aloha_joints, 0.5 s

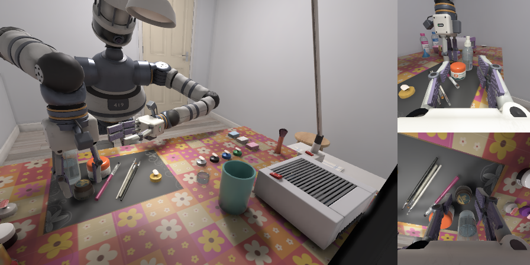R joints 139 13 50 49 129 80 11, 583 -172 792, 0 0 -100, 24 -97 0, 50. L joints 93 42 91 117 135 -13 -67, 464 -63 830, 45 -89 0, -89 -45 1, 60. Torso joints 338. Camera 1002 -150 1076, -76 51 -39, 52 85 9
[1.630, 0.738, 1.592, 2.040, 2.351, -0.229, -1.163, 0.50, 2.426, 0.223, 0.868, 0.847, 2.257, 1.400, 0.188, 0.42, 0.338]

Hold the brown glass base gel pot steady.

[1.631, 0.738, 1.592, 2.040, 2.351, -0.229, -1.163, 0.50, 2.426, 0.223, 0.868, 0.847, 2.257, 1.400, 0.188, 0.17, 0.338]
